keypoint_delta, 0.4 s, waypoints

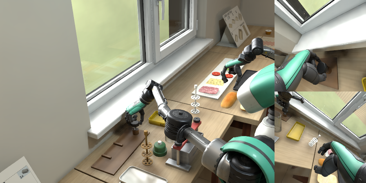R 423 662 1343, 1 100 -1, -69 1 72, 44, tips 15 18 124, 23 76 125, 6 77 125, -10 40 66, -22 39 60. L -61 825 1268, 1 100 -2, 100 -1 4, 25, tips 15 -19 124, 15 -75 125, 6 -44 74, -10 -40 66, -21 -39 60. Base. Camera 897, -3 46 89, 100 6 0

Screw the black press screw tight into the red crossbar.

R500500500497500503503500497t500501500i500499500m500499500r500500500l500500500 L500495499485500500517500501t501486498i502516497m500500497r500499497l501499498 B500500500
